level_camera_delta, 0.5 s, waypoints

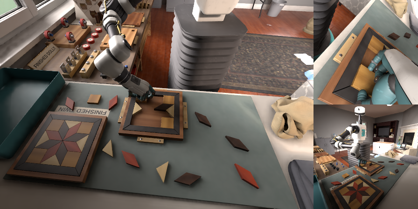R -62 508 455, 0 100 2, 100 0 -9, 27, tips 16 18 107, 16 77 108, 6 45 63, -10 43 56, -22 41 51. Base. Camera 538, 1 77 64, 100 -1 0

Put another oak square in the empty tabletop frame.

R499500500500500500503t500498500i500502500m500500500r500500500l501499501 B500500500
